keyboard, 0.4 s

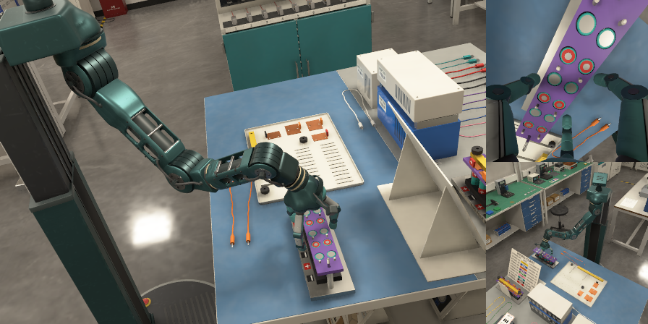R 26 795 817, 2 100 1, -100 2 -9, 97, tips 0 -57 152, 49 28 152, -49 29 152. Base. Camera 880, -10 57 82, 98 18 0

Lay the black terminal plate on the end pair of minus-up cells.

> r36 w3 k4 q6 j1 x9 thumb 0 5 0 index -6 -4 0 middle 5 -4 0
